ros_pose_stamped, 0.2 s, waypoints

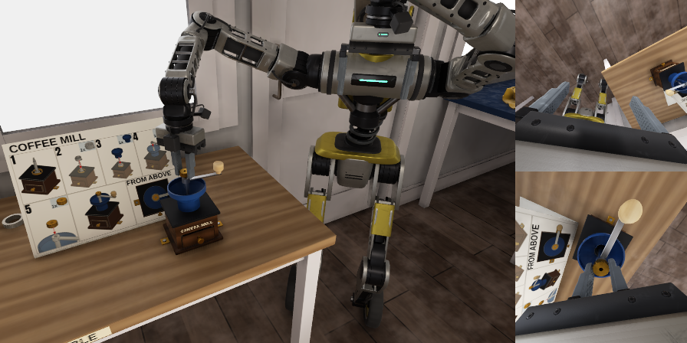R 418 -447 204, 0 0 -100, 19 98 0, 27. L 403 -26 442, 0 0 -100, 0 -100 0, 110. Base. Camera 1094 -90 637, -84 -20 -50, -24 97 0
right_pose: {position: {x: 0.4183, y: -0.4471, z: 0.2042}, orientation: {x: 0.093, y: 0.996, z: -0.001, w: 0.002}}
right_gripper: {position: 0.0268}
left_pose: {position: {x: 0.4028, y: -0.0261, z: 0.4416}, orientation: {x: -1.000, y: 0.000, z: 0.000, w: 0.000}}
left_gripper: {position: 0.1100}
base: {forward: 0.0000, left: 0.0000, turn_left: 0.000}

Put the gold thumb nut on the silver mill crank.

right_pose: {position: {x: 0.4182, y: -0.4469, z: 0.2002}, orientation: {x: 0.240, y: 0.971, z: -0.001, w: 0.002}}
right_gripper: {position: 0.0171}
left_pose: {position: {x: 0.4029, y: -0.0263, z: 0.4415}, orientation: {x: -1.000, y: 0.000, z: 0.000, w: 0.000}}
base: {forward: -0.0002, left: 0.0000, turn_left: 0.000}
